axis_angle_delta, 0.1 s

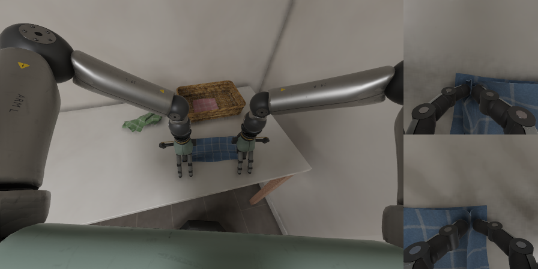R 482 -163 19, 2 1 -100, -99 -12 -2, 4, tips 0 -12 144, 23 94 136, 0 10 146, -23 93 136. L 456 94 19, 3 1 -100, 99 11 3, 0, tips 0 9 145, 23 -94 136, 0 -8 147, -23 -93 136. Base. Camera 130 3 613, 61 3 -79, 4 -100 0

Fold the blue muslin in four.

right position: -0.2 0.0 0.0; gripper: 1.8; thumb: 0.0 -0.7 0.1; index: 0.0 0.9 -0.7; middle: 0.0 0.8 0.1; ring: 0.0 0.8 -0.6
left position: -0.3 0.0 -0.1; rotation: -0.01 0.79 -0.62 0.6; gripper: 0.5; thumb: 0.0 0.4 -0.1; index: 0.0 -0.8 -0.6; middle: 0.0 -0.4 -0.1; ring: 0.0 -0.8 -0.5
base: 0.0 0.0 0.0
